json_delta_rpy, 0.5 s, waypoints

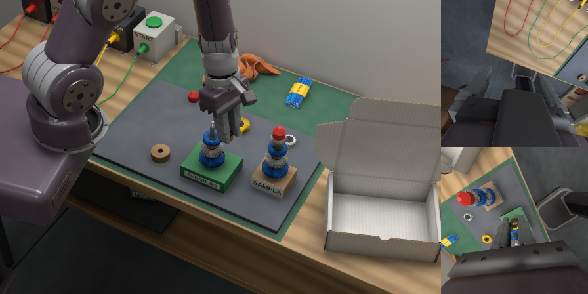R 300 -411 178, -8 -16 -98, -88 48 0, 20. L 459 243 317, 0 0 -100, 0 -100 0, 94. Base. Camera -748 -676 1229, 68 18 -71, 29 -96 3

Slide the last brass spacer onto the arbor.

{"right": {"position": {"x": 35.2, "y": 52.9, "z": 30.0}, "rotation": {"roll": 0.3, "pitch": 0.2, "yaw": -0.4}, "grip": 0.14}, "left": {"position": {"x": 0.0, "y": 0.9, "z": -0.1}, "rotation": {"roll": -0.1, "pitch": -0.1, "yaw": 0.0}}, "base": {"forward": 0.5, "left": 0.0, "turn_left": 0.0}}
